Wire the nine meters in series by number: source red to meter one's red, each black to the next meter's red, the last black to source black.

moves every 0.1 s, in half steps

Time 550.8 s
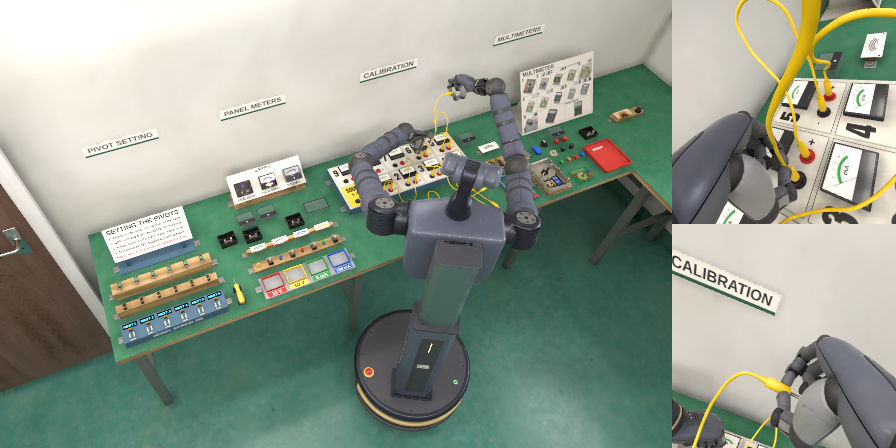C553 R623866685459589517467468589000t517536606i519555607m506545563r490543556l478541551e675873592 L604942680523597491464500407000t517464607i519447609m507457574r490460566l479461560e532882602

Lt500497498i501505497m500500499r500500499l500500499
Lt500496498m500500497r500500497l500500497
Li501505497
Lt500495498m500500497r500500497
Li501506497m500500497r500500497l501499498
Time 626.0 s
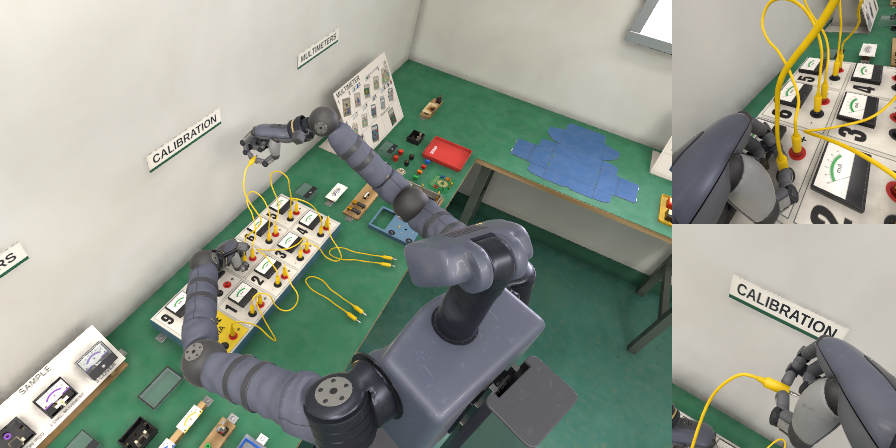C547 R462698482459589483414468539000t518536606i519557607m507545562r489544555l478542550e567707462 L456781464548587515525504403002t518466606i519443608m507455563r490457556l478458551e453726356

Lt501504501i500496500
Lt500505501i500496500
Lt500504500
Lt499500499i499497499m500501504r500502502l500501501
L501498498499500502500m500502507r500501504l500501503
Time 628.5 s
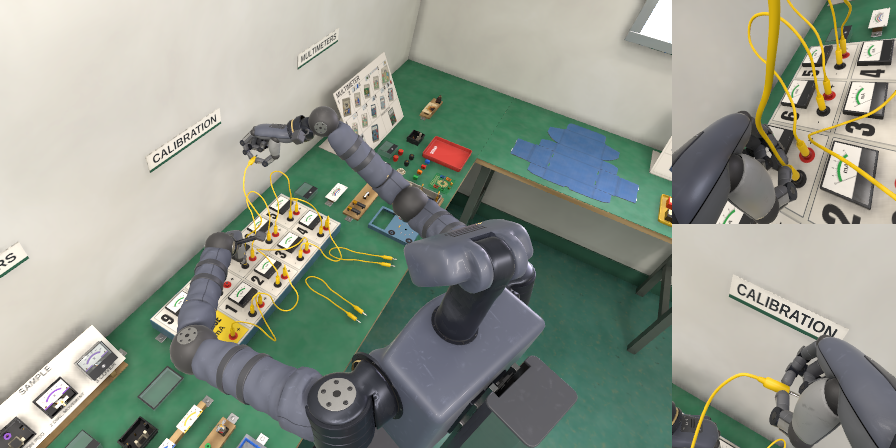C547 R462698483459589483414468539000t518536606i519557607m507545562r489544555l478542550e567707462 L455774463523597506524500403000t518463607i519447608m507457574r490460566l479461559e449715357

Li501506497m500500497r500500497l500500498
Ll500500497
Li501506497m500500497r500500497
Lt500494497i501507496m500500497r500500497l500500498
Lm500500497l501499498
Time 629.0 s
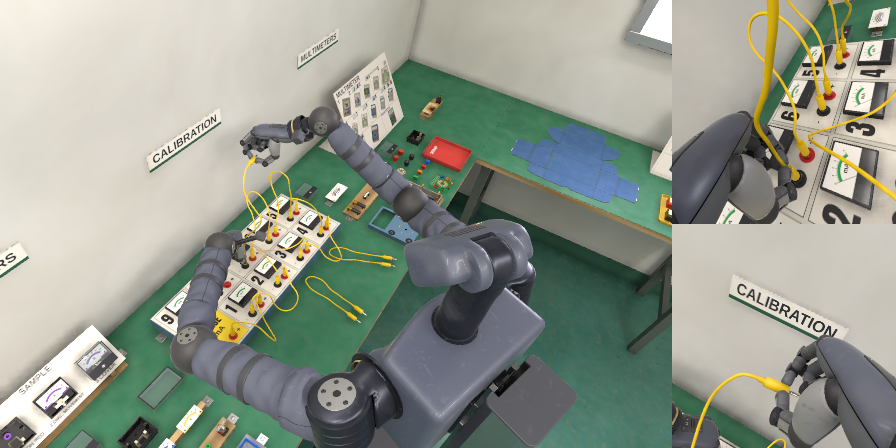C547 R462698483459589483414468539000t518536606i519557607m507545562r489544555l478542550e567707462 L455774463523597506524500403000t518463607i519447608m507457569r490460561l479461556e449715357

Lt501493496i502508495m500500497r500500497l501499498
hold
Lt501492496i502509495m500500497r500499497l500500498
hold
hold
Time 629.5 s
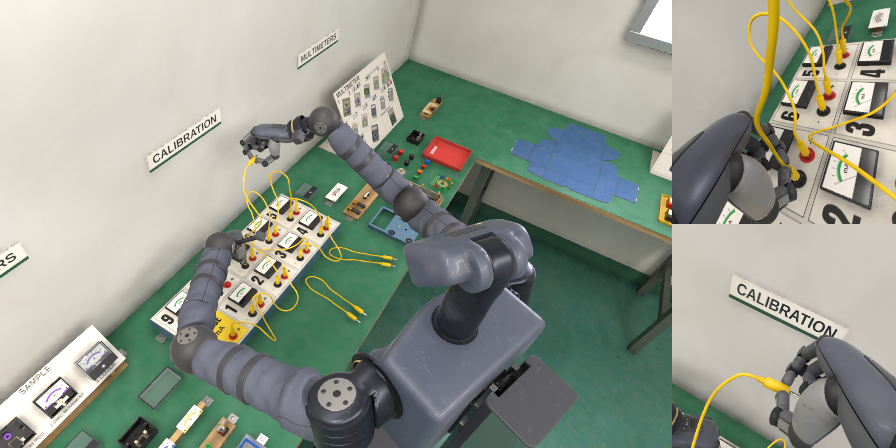C547 R462698483459589483414468539000t518536606i519557607m507545562r489544555l478542550e567707462 L455774463523597506524500403000t517463607i520448608m507457565r490459558l479460553e449715357

Lt501491495m500499498r500499498l500499498
L500502500
L502508501
L503514500m500499499r499499499l500499499
L503520500
L501524498
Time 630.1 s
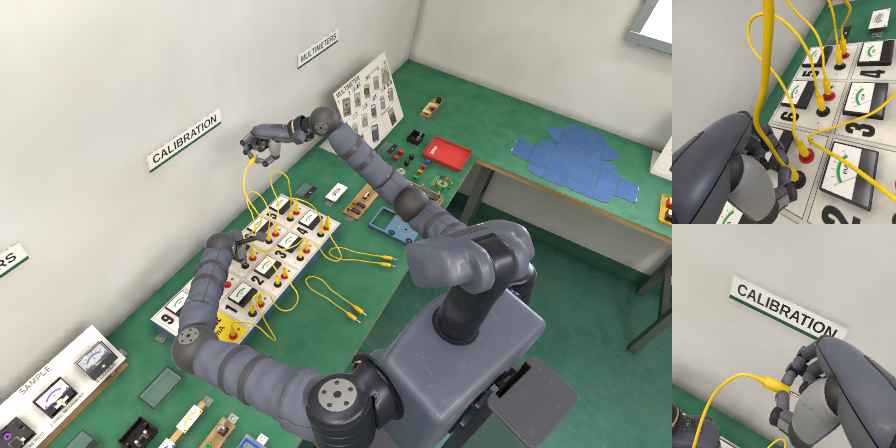C547 R462697482458589483414467539000t518536606i519557607m507545562r489544555l478542550e567707462 L456774464523597507524501403000t518464606i519447608m507455563r490458556l478458551e449715358

L503530500
L503530500
L506532499
L506534499
L508536499
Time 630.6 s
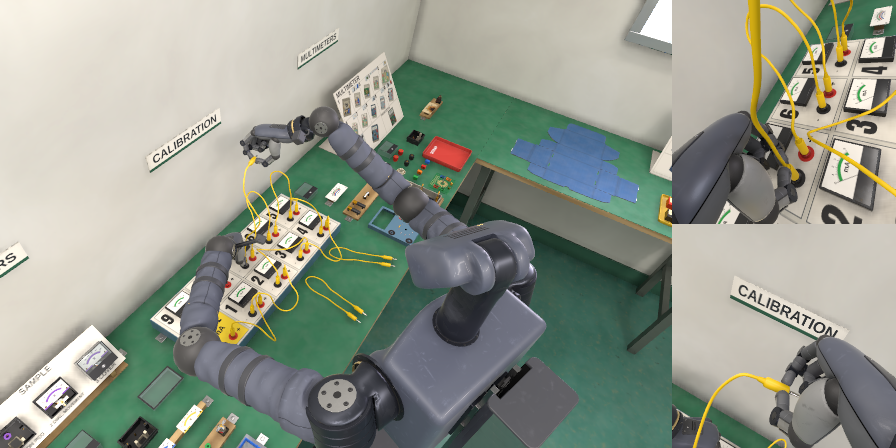C547 R462697482458589483414467539000t518536606i519557607m507546562r489544555l478542550e566707462 L455776464523597508525502403000t517464605i519447607m507455563r490458556l478458551e450717358

L508540499e506508509
L508542499
hold
hold
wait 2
Rt499509496
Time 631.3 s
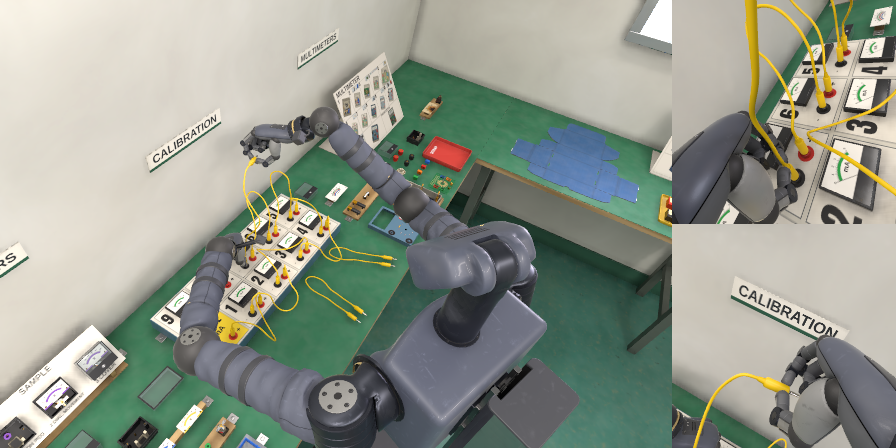C547 R463697481458589483414467539000t518536606i519557607m507545562r489544555l478542550e567707462 L455777464523597508525502403000t517464604i519447607m507455563r490458556l478458551e450716358

hold
L508538499
L506524499
L502506501t501490498r500499500
L502502501496500499500t501494499i501505498m500501502r500500501l500501501
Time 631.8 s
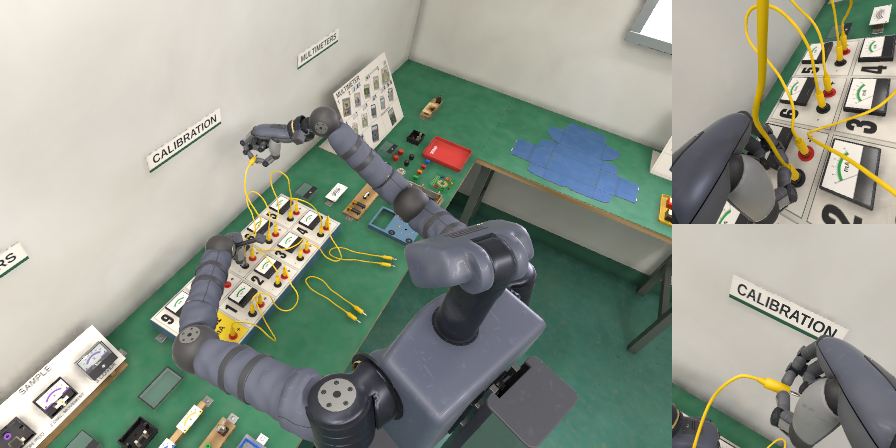C547 R462698483459589483414468539000t518536606i519557607m507546562r489544555l478542550e567707462 L455776464523597506524501403000t517464606i519448608m507455563r490457556l478458551e450716358

L503502502t500501500i499495499m500501507r500501503l501501502
L504502501t500506501i498488500r500501506l501502507
L502498501t500508501i498486500m499500506r500501505l501502505
L494494501t500508501i498491501l500501503
R498500499 L484486496t500503500m500500505r500500502l500500502
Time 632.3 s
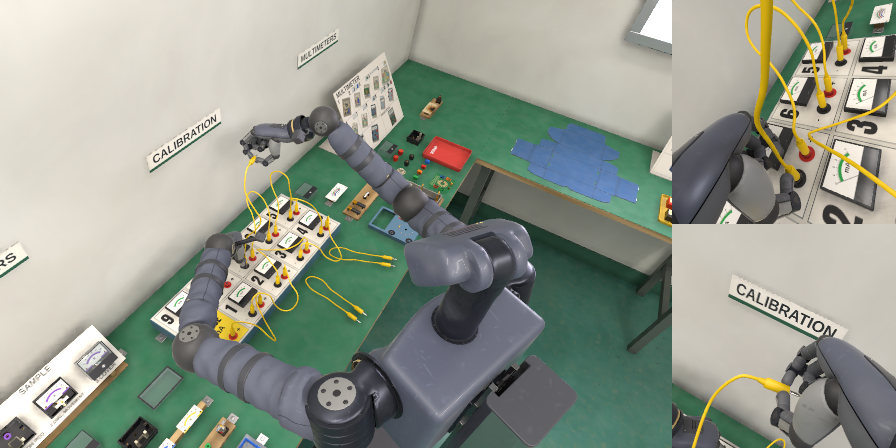C547 R462698483459589483414468539000t518536606i519557607m507546562r489544555l478542550e567707462 L455776464523597506524500403011t517471607i518435608m506456571r490459562l478461556e450715358

L474470491503504502500m500500502r500500502
L467450491504510505500m500500502
R503500500 L470426493506518509500m500500501r500500502l501500502
L477410494508524513500
R501504498 L484404491511528515500e480458480
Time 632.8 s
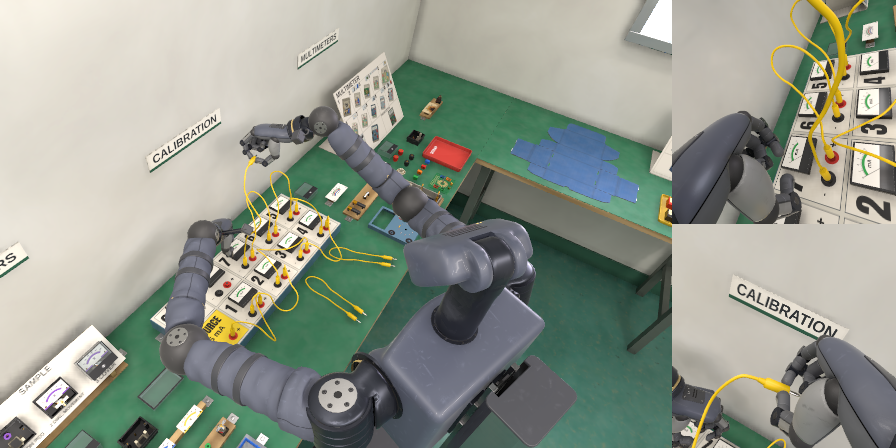C547 R462698483459589483414468539000t518536606i519557607m507546562r489544555l478542550e567707462 L447758462517598508510507401012t517472606i517434608m506456574r490459565l479460559e446709355

R499506492498498499500 L490408486511530515500r500501501
R498512482495494497500 L497420476511530515500
R497516476493492495500 L505434469511532515500r500501501
R497520473492492494500 L511442464511532515500
R498522469490492493500 L512444462511532515500
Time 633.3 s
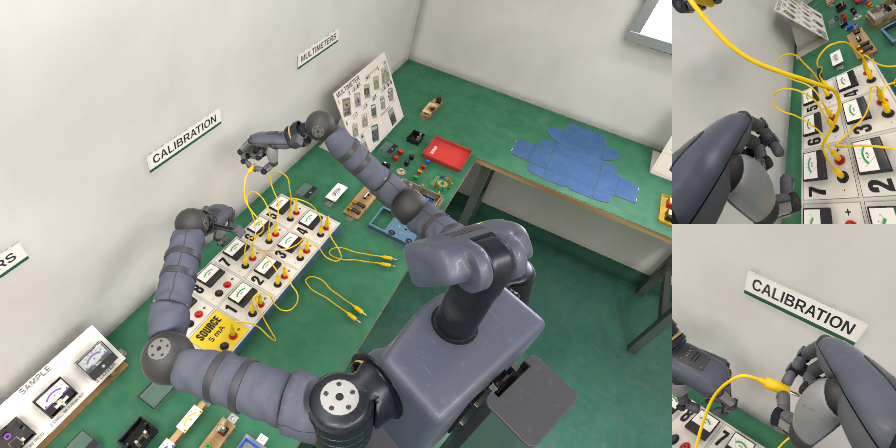C547 R462702477463590476411473536000t518536606i519557607m507546562r489544555l478542550e566708461 L447739455505599516480516403012t517472606i517434608m506456574r490460566l479460559e441702346

R496522468490490493500 L514446461511532515500
R496522468492490494500 L514448461511532515500
R496524468492490494500 L512448462511530515500
R496524468490490493500 L512448462511530515500
R496522468490490493500 L514448461510532517500e492482467
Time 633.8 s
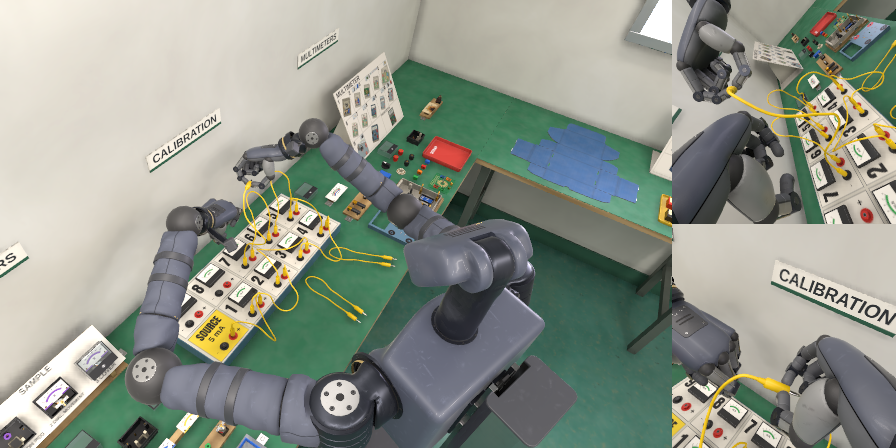C547 R461708468471589465406481529000t518536606i519557607m507546562r489544555l478542550e563711459 L450725445496596526451521416012t517472606i517434608m506456574r490460566l479460559e438700337

R498524469490492493500 L514448461512532518500e492480470
R496524468490492493500 L512448459513532517500
R496524468490490493500 L512450459511532515500
R496522468492490494500t502508496i502490494 L511454468511532515500
R496522468492490494500 L512464477511530515500
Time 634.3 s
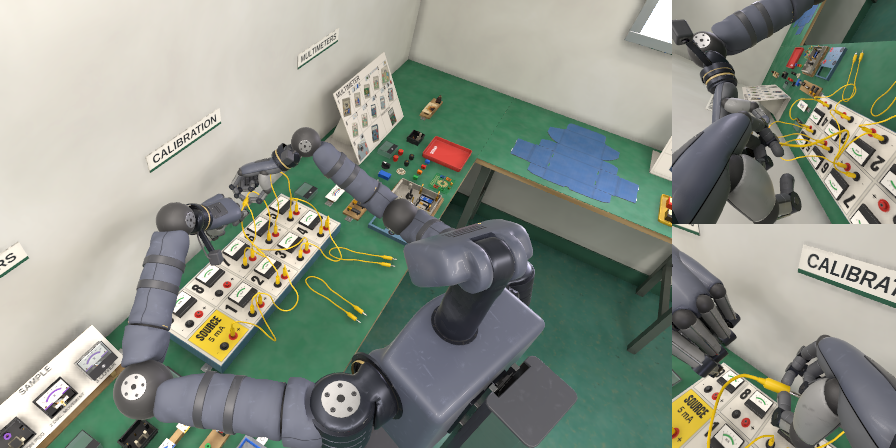C547 R460714459480587456403489522000t517536606i519557607m507546562r489544555l478542550e561713456 L453712435490592539425519436012t517472606i517434608m506456574r490460566l479460559e437696329

R498522469490490493500 L513480489511530515500
R498524469490490493500 L513492499510532517500
R496524468491492496500 L514500508511532515500
R495524469490492493500 L515506510511532515500
R497522470490490493500 L513508509510530517500
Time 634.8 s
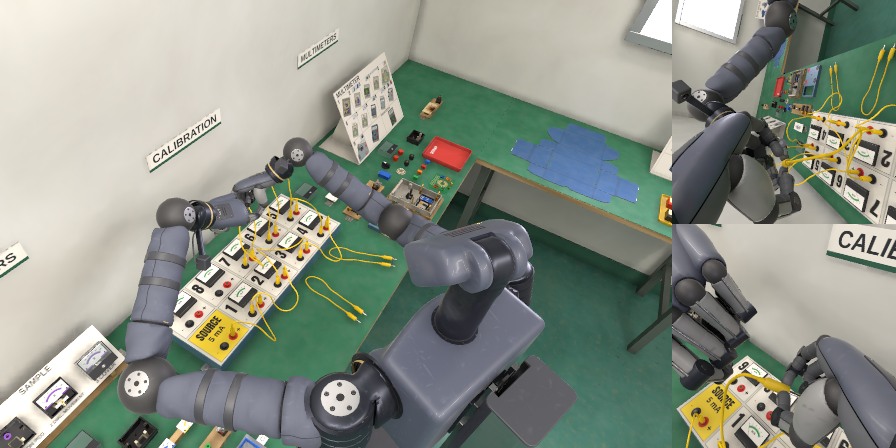C547 R460720451488584448401496515000t517536606i519557607m507546563r489544555l478542550e558716453 L456710436490586550409513460012t517472606i517434608m506456574r490460566l479460559e437698332

R497520470492490494500 L510506510510530517500
R497516476493494495500 L512506511513532517500e503500520
R499512484495496497500 L512504511513532517500
R499506492 L513504509511530515500
L511504508510528514500
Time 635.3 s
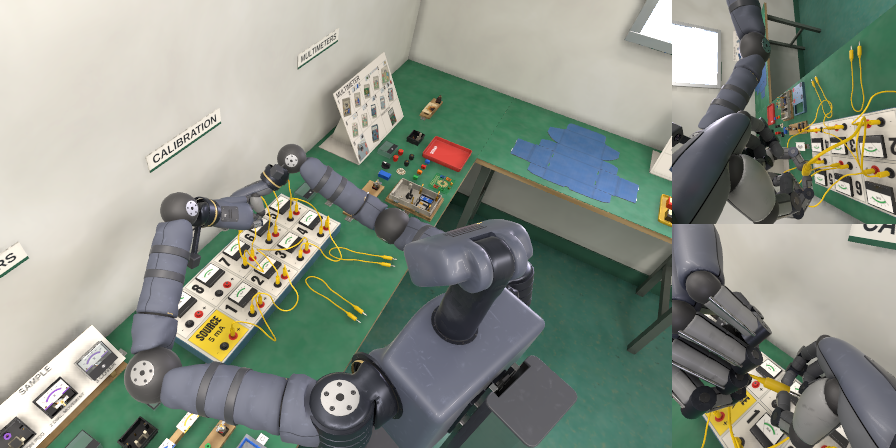C547 R459723445495582443400500510000t517536606i519557607m507546562r489544555l478542550e556717451 L460711439494578562400500491012t517472606i517434608m506456574r490460566l479460559e438699337

L507504507508522513500
L505502506506514509500
L503502502502506504500
hold
hold
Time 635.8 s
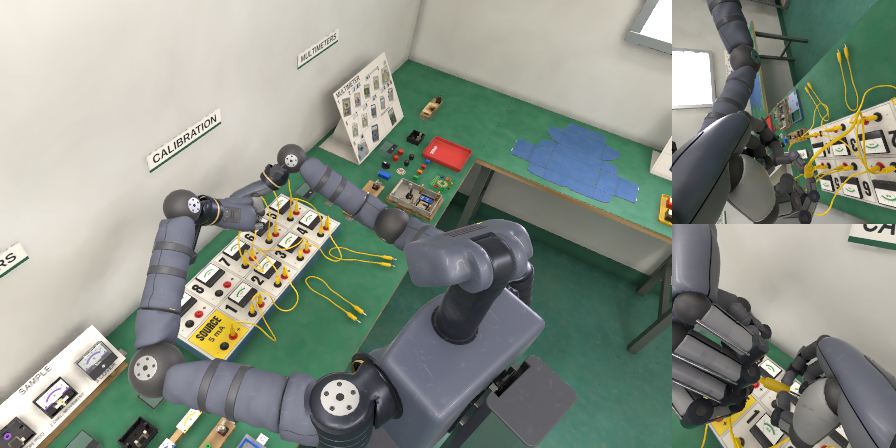C547 R459723445495582443400500510000t517536606i519557607m507546562r489544555l478542550e556717451 L461712441496576565400494500012t517472606i517434608m506456574r490460566l479460559e439699339

L499506504501504498500
L497516508505506496500
L496526512506508495500
L494530515507510493500
L496530512506510495500
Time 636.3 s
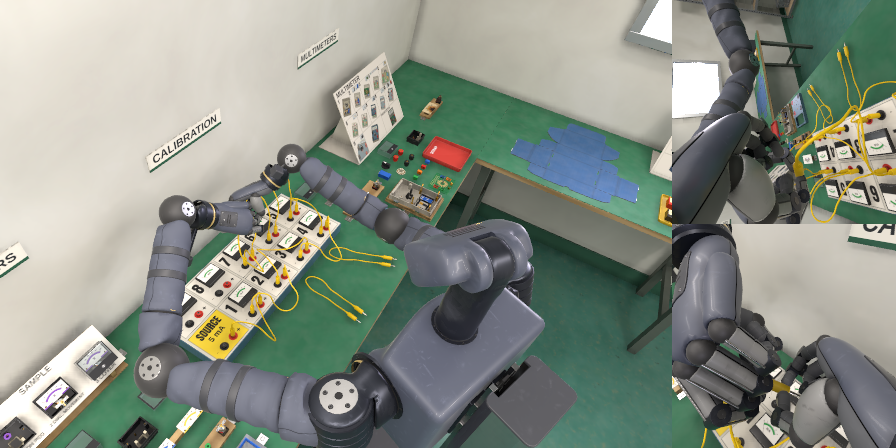C547 R459723445495582443401500510000t517536606i519557607m507546562r489544555l478542550e556717451 L460717443504572569400499506012t517472606i517434608m506456574r490460566l479460559e440703341

L497526508505506496500
L500518503
Rt502509496 L501512498
hold
hold
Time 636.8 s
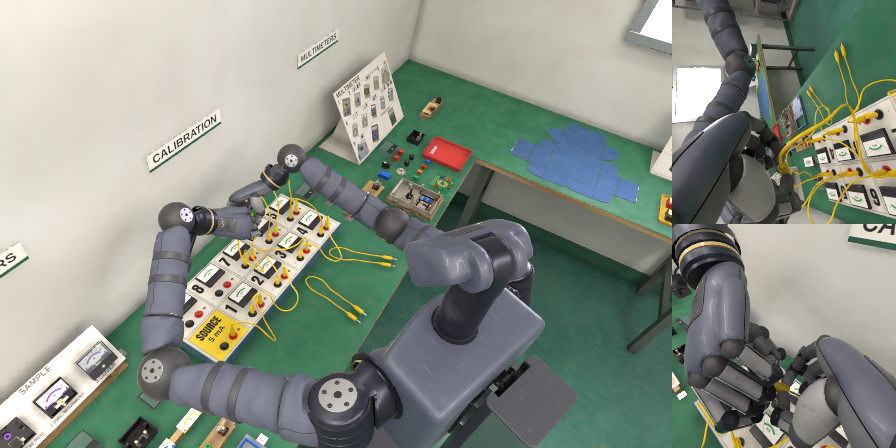C547 R459723445495582443401500510000t518536606i519557607m507546562r489544555l478542550e556717451 L460721444506571570400500508012t517472606i517434608m506456574r490460566l479460559e440707341

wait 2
L499498502
L498498503t500496500i500504500
Lt500495500i500505500
Li500505500
Li501505500
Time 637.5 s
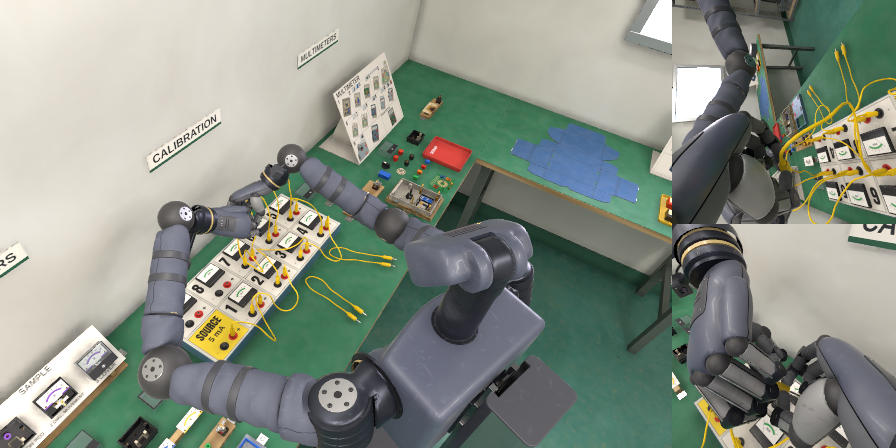C547 R459723445495582443401500510000t518536606i519557607m507546562r489544555l478542550e556717451 L460721444506571570400500508006t517468607i518438608m506456574r490460566l479460559e440707342

Li501505500
Lt500503500i501506500
Li500506500
Lt500500499i500501499
Lt501490496i501507495m500500498r500500499l500500499
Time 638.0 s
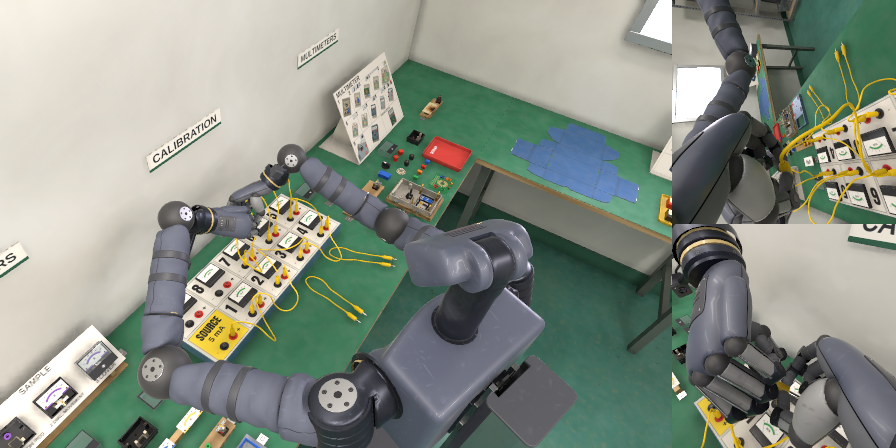C547 R459723445495582443401500510000t518536606i519557607m507546562r489544555l478542550e556717451 L460721444506571570400500508004t517470606i519445609m506456574r490460566l479460559e440707341

Lt502481491i503514489m500500497r500500497l500500497
Lt503478487i504519485
Lm500500497r500500497
Lt503478486i504521484m500500497r500500497l501499498
Lm500500497l501499498
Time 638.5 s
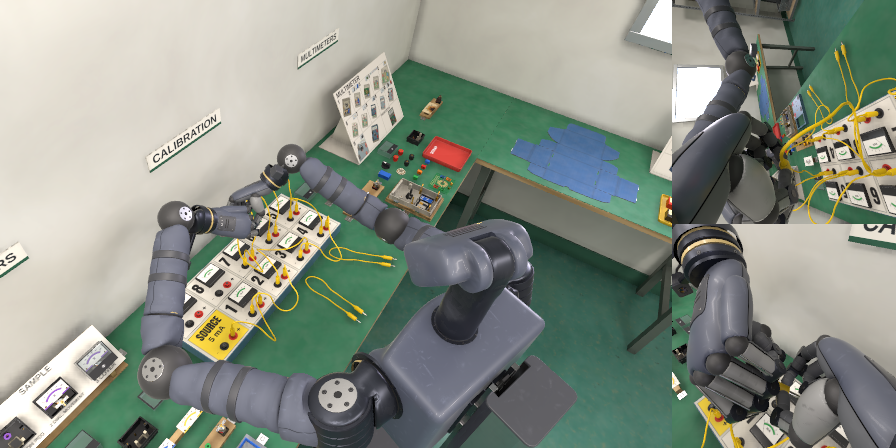C547 R459723445495582443400500510000t518536606i519557607m507546562r489544555l478542550e556717451 L460721444505571570400500508001t518466606i519444608m506456570r490460563l479460557e440707341

Lm500500497r500500497l501499498
Lt503479486m500500497r500499497l500500498
Lt502483490i503517488m500500498r500500498
Lt501494497i501507496m500500501r500500501l500500501
Lt500501500i500499500m500500502
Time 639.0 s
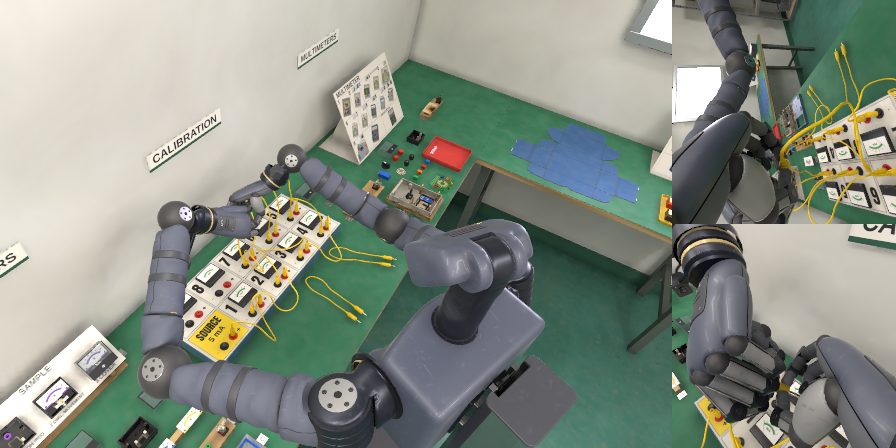C547 R459724445495582443400500510000t518536606i519557608m507546562r489544555l478542550e556717451 L460721444506571570400500508001t517465606i519444609m506456567r490460559l479460554e440707341

Lt500502500i500498500
Lt500504500i500496500
Lt500505501i500496500
Lt500508501i499492499m500500503r500500502l500500502
Lt500504500m500500504r500500503l500501503
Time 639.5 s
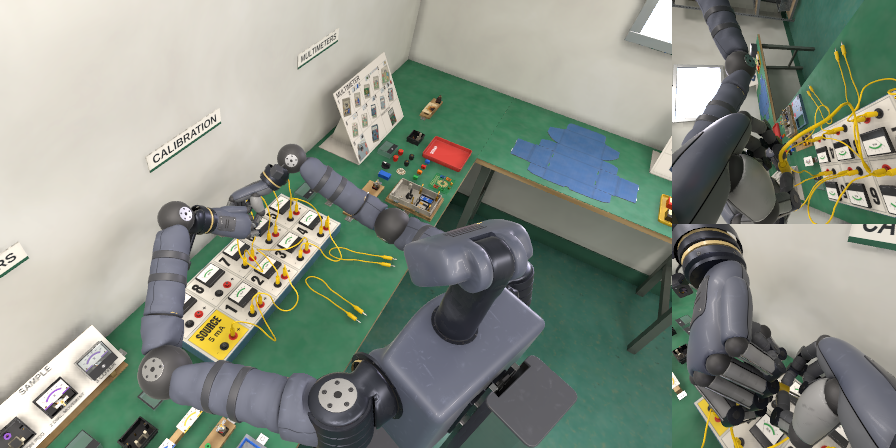C547 R459723445494582443401500510000t518536606i519557607m507546562r489544555l478542550e556717451 L460721444505571570400500508009t517472607i519438608m506456569r490460561l479459555e440707341

Lt500500499i499496499m500500505r500500504l500502503
Lr500500502l501501503
L500498500r500500502l500500501
L500494497l500500501
L501488496
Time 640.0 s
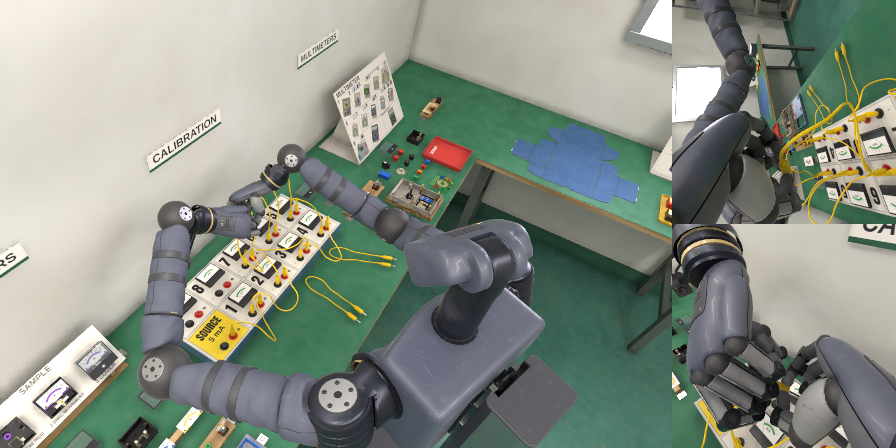C547 R459723445495582443401500510000t518536606i519557607m507546562r489544555l478542550e556717451 L460720444506571570400500508012t517472606i518434608m506456574r490460565l478461559e440706341

L500482493r500500501
L501476491
L503478492
L502484494
hold
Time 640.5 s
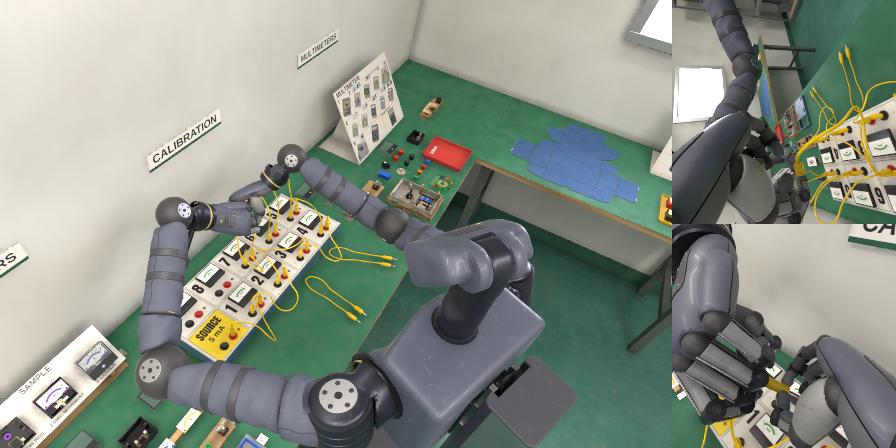C547 R459723445495582443401500510000t518536606i519557607m507546562r489544555l478542550e556717451 L460715442505571570400500508011t517472606i518434608m506456574r490460566l478461559e440705341

hold
hold
L501506506e500496500
L500514510502498501500
L500522510503498502500
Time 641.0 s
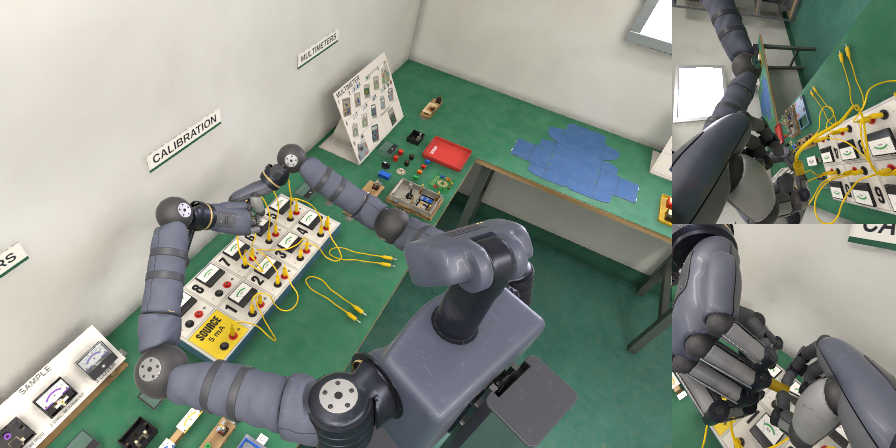C547 R459723445495582443401500510000t518536606i519557607m507546563r489544555l478542550e556716451 L460716443505571570400499508011t517472606i518434607m506456574r490460566l478461559e440704341

L500524507
L499518504
L500512500
hold
hold
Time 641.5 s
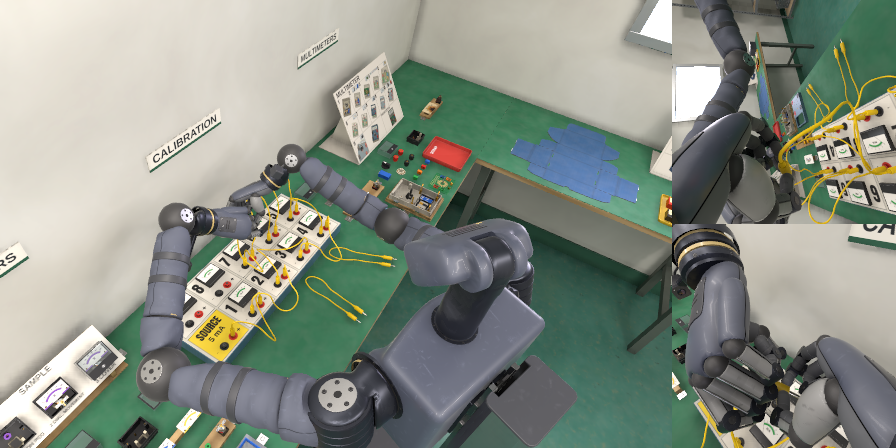C547 R459723445495582443401500510000t518536606i519557607m507546562r489544555l478542550e556717451 L460721444504570571400499507011t517472606i518434608m506456574r490460566l478461559e440706340

L500500500
hold
Lt500496500i500504500
Lt500495500i500505500
hold
Li500505500m500500501
Lt500503500i501505500
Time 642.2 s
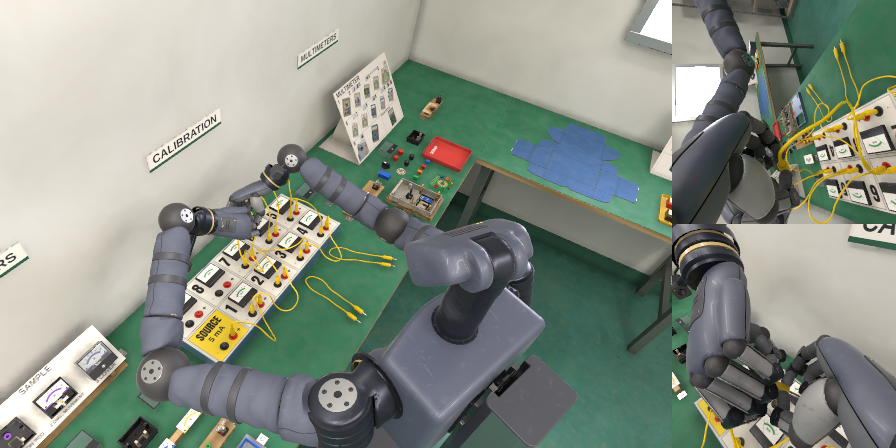C547 R459723445495582443400500510000t518536606i519556607m507546562r489544555l478542550e556717451 L460721444504570571400499507005t517467606i518439608m507456574r490460566l478461559e440707340

Li501505500
Li501505500
Li500505500
Lt500498499i500501499
Lt501491496i501507495m500500498r500500498l501500499
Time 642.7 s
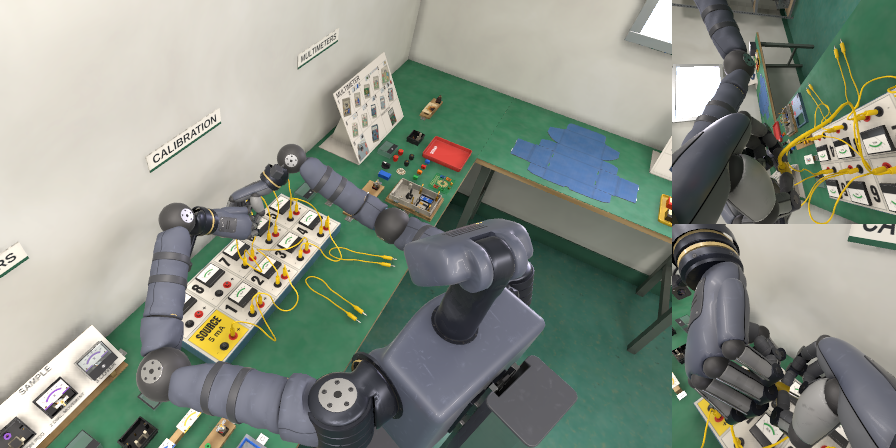C547 R459723445495582443401500510000t518536606i519557607m507546562r489544555l478542550e556716451 L460721444504570571400499507005t517470606i519445608m507456574r490460566l478461559e440707340

Lt502484493i503513491m500500497r500500497l501500497
Lt502482491i504516488
Rt503509496 Lt502485492i504516489m500500497r500500497
Lt501488494i503514491m500500497r500500497l501499497
Lt501491496i503512493m500500497
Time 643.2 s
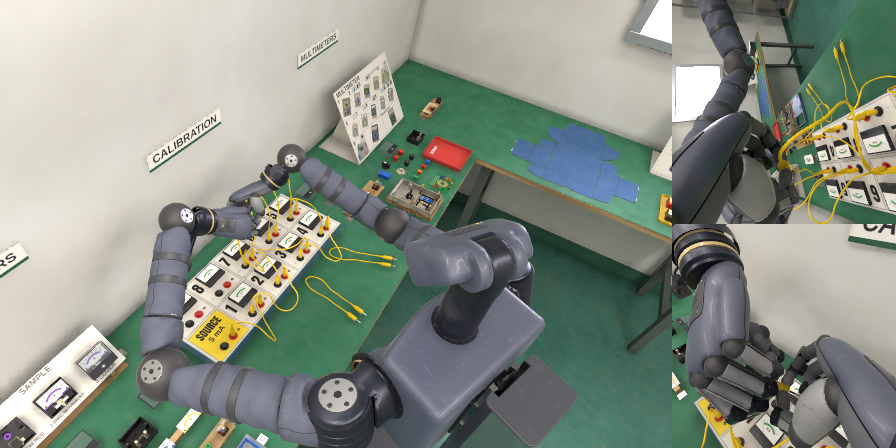C547 R459723445495582443400500510000t518536606i519557608m507546563r489544555l478542550e556716451 L460721444504570571400499507001t518466606i518444608m507456570r490460562l479461556e440706340

Lt501489494i503514491m500500497r500500497
Lt501490494m500500497r500500497l500500498
Rt502507497i502493495 Lt501488493i504515490m500500497l500500498
Rt500502499i500497499 Lt500492495i502512492m500500497r500499497l500500498
Rt500499500i500501500 Lm500500497l500499498
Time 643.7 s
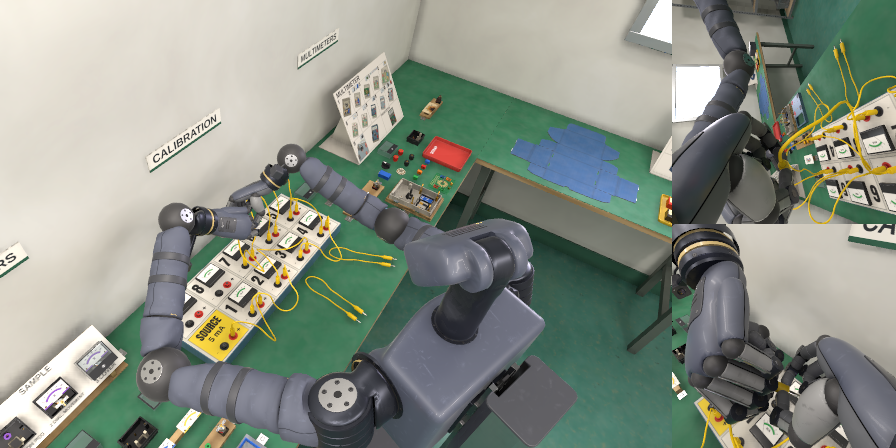C547 R459723445495582443400500510000t518536606i519557608m507546562r489544555l478542550e556716451 L460721444504570571400499507001t518466606i519444609m507456566r490460558l479460552e440706340

Rt500498500i499502500 Lt500492496
Rt500497500i499504500 Li498512493m500499498r499499499
Rt500496500i499504500
Rt499491501i499508500m500499505r500498504l501498503
Rt499494500m500498507r501497506l501497504 Lt503492496i500512492r500498499l500499500
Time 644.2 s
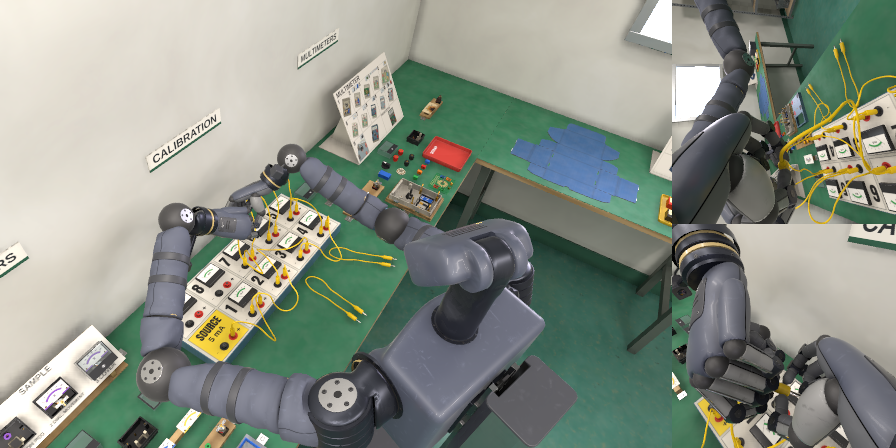C547 R459723445495582443401500510007t518531606i518561608m507545563r489544555l478542550e556717451 L460721444504570571400499507001t517466606i521444609m507455563r490459556l479459551e440707340

Rm500498507r500498507l501498504
Rm500499507r500499505
R502500501r500501503l500501504 Lt501490494i503513491
R503496507r500500502
R503490517r500500502 Lt500489494i503514491
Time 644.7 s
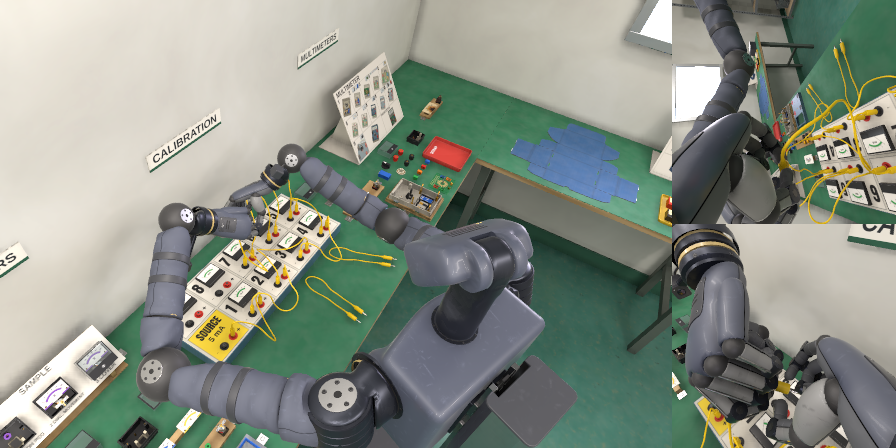C547 R459723446495582443400500510014t517526606i517567608m507543573r490541564l478540557e556716451 L460721444504570571400499507002t519466607i518444609m507455563r490457556l478458551e440707340

R502486538m499500501 Lt500489493i503514490
R502484558l500499501 L500500500501498498500t500488493
R512484573r500499501 L497502500498492496500i503515490
R525486575503502500500 L497502500494488491500t500487492i503515489
R550486561508508499500l501500501 L494504501489480487500i503516489
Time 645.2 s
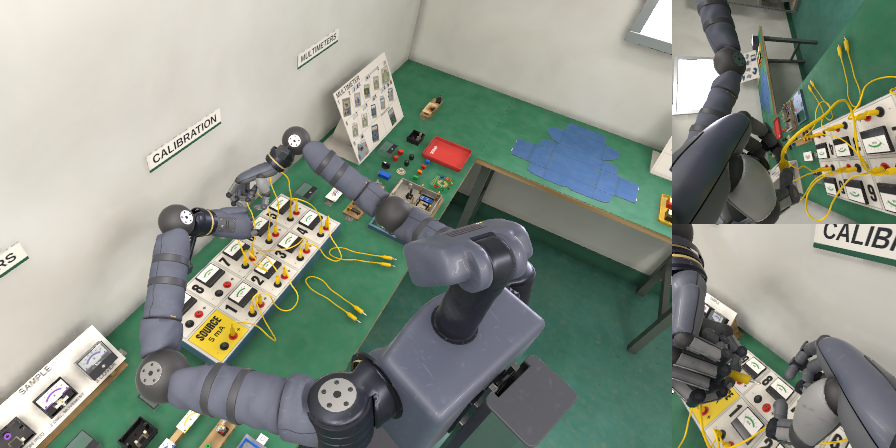C547 R462720461495582443401501510014t517526606i517567608m506543574r490540566l478539559e555708454 L459721444503571570400502502002t519466607i519444609m507455563r490457556l478458551e440707340

R574482541511510498500l501500501 L493506503487474483500t500486492
R595480522512512497500 L493506503487472481500
R603478510512514497500e592538539 L492506501485472480500t500485491i504517488
R606478503513514495500e595526536 L490508500484472481500
R606478503512512494500 L490508503486470482500i504518487
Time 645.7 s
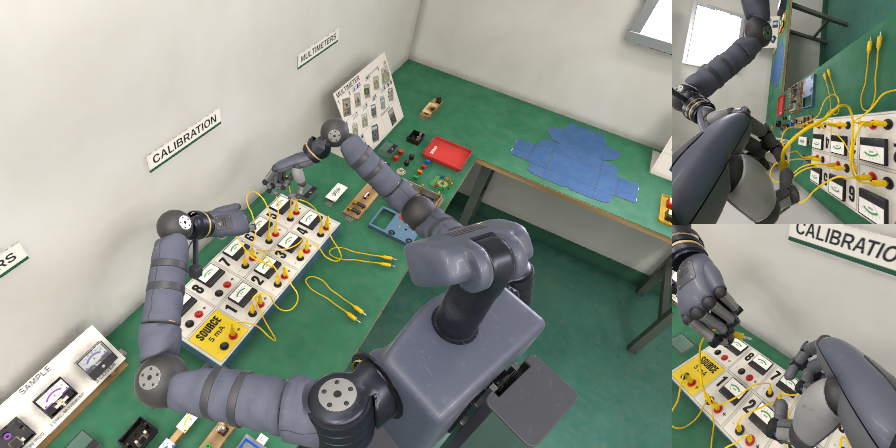C547 R483715468490588453402501521014t517526606i517567608m506543574r490540566l479539560e577716464 L457723445500579561404516479002t519466607i518444609m507455563r490457556l478458551e440708338

R606478503512512494500 L490506503487470481500e495492489
R607476505513514495500 L489508502485470480500t500484490
R607476505512514497500 L489506502485470480500i504519486
R605476504511512495500 L492506501487472481500t500483490
R605478504512512494500 L490508503487472481500t501483489
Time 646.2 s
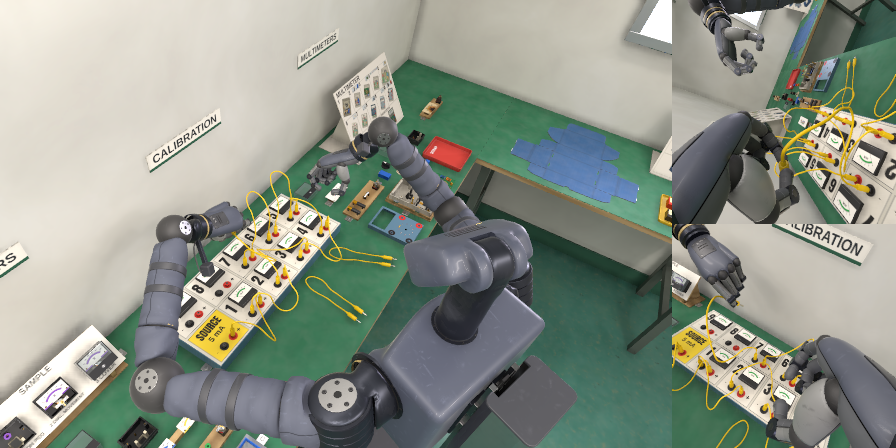C547 R514709469489594466406501535014t517526606i517567608m506543574r490540566l479539560e600718468 L454726445500587549419529449002t518466607i519444609m507455563r490457556l478458551e439706335

R606476507513514495500 L489508502485470480500t501482489i504520485
R604476506513514495500 L489508502484470481500i504520484
R603478505511512495500 L489508502486472482500t501481488
R588482504511510495500 L489508502487472481500i504521484
R569484503508508496500e567476492 L489506502485470480500i505521483
